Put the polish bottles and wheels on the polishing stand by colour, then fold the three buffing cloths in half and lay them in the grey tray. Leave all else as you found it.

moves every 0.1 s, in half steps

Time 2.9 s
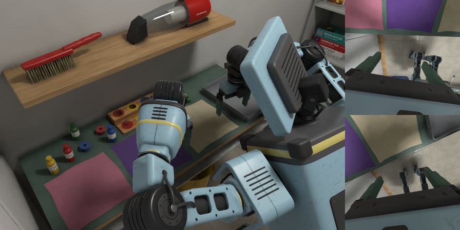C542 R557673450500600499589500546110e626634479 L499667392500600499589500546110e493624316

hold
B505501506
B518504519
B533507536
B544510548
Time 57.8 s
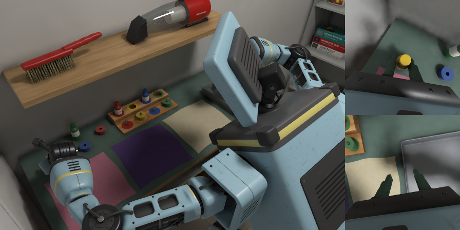C542 R555695516479595522573500569057e638661522 L386712415448576539561501579031e459669330

L500500500500500500496
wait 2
L500484500
L501466499
L500446497503500500500
L503438500
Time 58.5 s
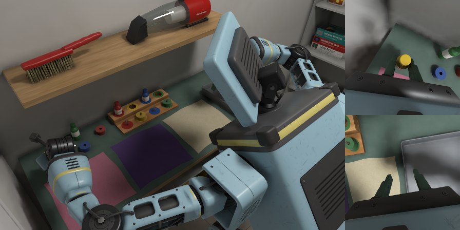C542 R555695516479595522573500569057e638661522 L386704414448576539561500580031e459668330

L516448515501502499500
L537466534500506500500
L552482550500508500500
L563492562500508500500
L566498569500508500500
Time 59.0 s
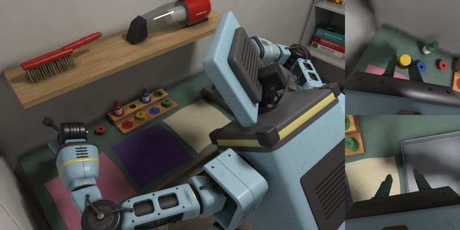C542 R555695516479595522573500569057e638661522 L399697426450576543565500576031e458666332

L568500568500510500500e490492528
L568500568500510500500e490490531
L567498566500510500500e490492536
L567500566500510500500e490494539
L567500566500510500500
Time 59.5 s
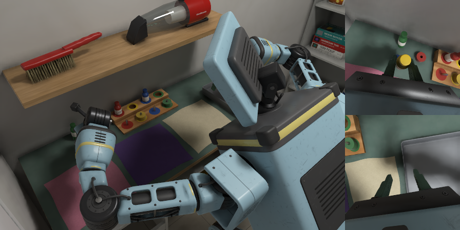C542 R555695516479595522573500569057e638661522 L417697444454576547572500570031e455664342

L568500568500510500500
L568498568500510500500
L568500565500508500500
L569500567500508500500
L568498568500510500500e497488562
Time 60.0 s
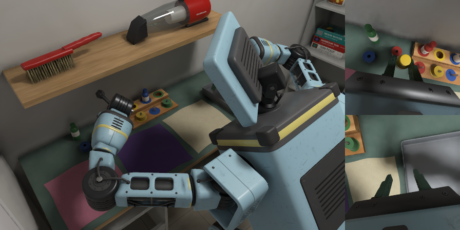C542 R555695516479595522573500569057e638661522 L436697463458576550578501563031e453664356

L568498568500510500500
L565500568500510500500
L562502571500508500500
L556504576500508500500
L548508578500508500500
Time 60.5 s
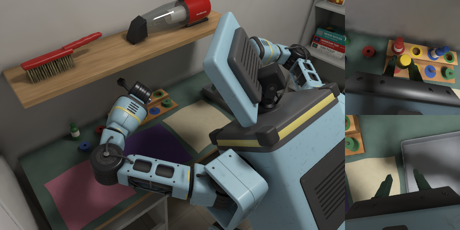C542 R555695516479595522573500569057e638661522 L453697482463576553583501557031e454662376

L532510579500508500500
L514510577
L494514568503502500500e519498556
L481516556e517502545
L484512539
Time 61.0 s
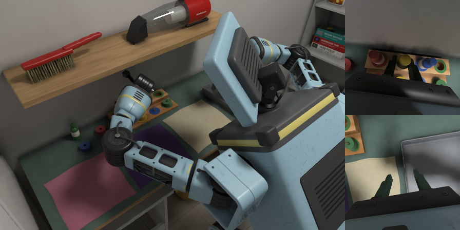C542 R555695516479595522573500569057e638661522 L453701500464576555584500554031e460662393

L493512522500500500500
L497506511
hold
hold
hold
L501502499
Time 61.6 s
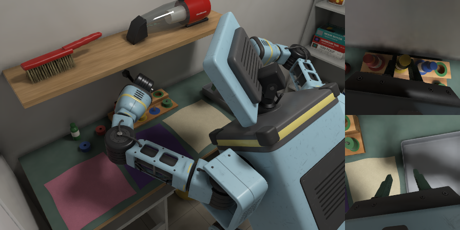C542 R555695516479595522573500569057e638661522 L453702503464575555584500554031e461663396

L501504499
L500506497
L500508497
L500510500
L500510500
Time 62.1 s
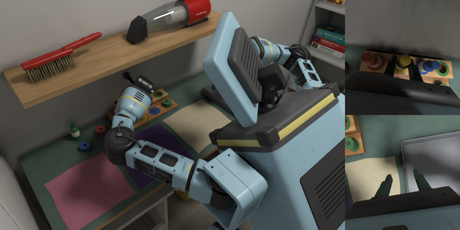C542 R555695516479595522573500569057e638661522 L453705502464575555584500554031e461664396

L500512500
L500514500
L500516500
L500516500
L500514500
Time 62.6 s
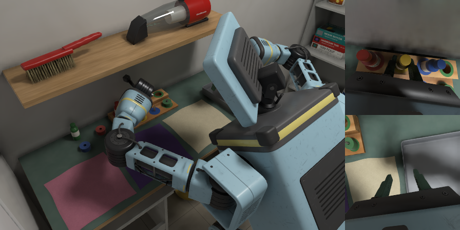C542 R555695516479595522573500569057e638661522 L453709502464575555584500554031e460666396

L500510500
hold
hold
hold
L500500500500500500521
hold
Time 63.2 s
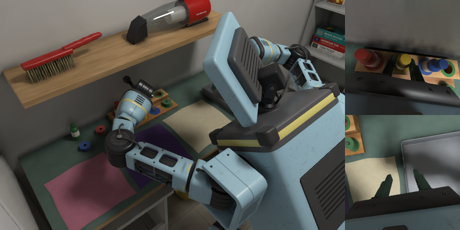C542 R555695516479595522573500569057e638661522 L453709502464575555584500554043e460667396

hold
hold
hold
hold
hold
L506490492
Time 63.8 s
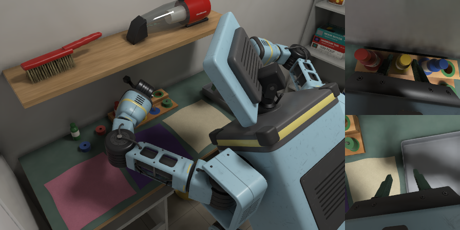C542 R555695516479595522573500569057e638661522 L453709502464576555584500554052e460667396

L511478485
L517464477
L521458470
L523452466
L523454466
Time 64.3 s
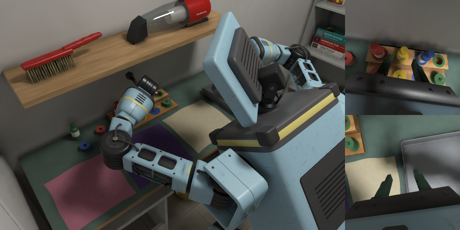C542 R555695516479595522573500569057e638661522 L458699494464575555584500554052e458662390

L517456465
L506462462
L475478455500496500500
L444496448499492499503
L427506447499490499500
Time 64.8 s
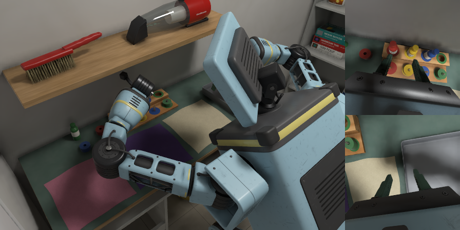C542 R555695516479595522573500569057e638661522 L452693482462576553582500557055e456659380

L423508446500490500500
L422506444500492500500e491506443
L422506444499492501500e494502446
L422508444499490501500e496502452
L423508446499490499503
